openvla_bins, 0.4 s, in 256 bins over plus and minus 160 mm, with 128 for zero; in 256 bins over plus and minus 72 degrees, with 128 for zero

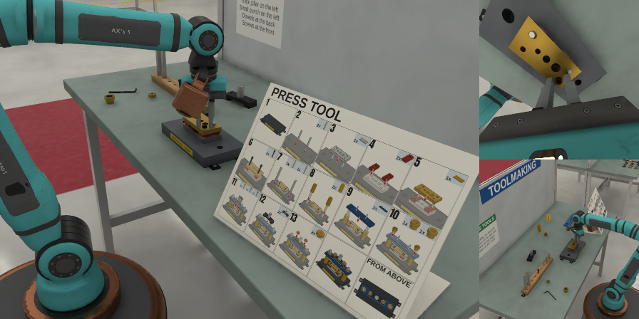R -91 -98 1148, -2 88 48, 100 1 3, 21. Base. Camera 1418, 3 -88 -48

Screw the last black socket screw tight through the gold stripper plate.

128 124 126 128 128 128 48 128 128 128
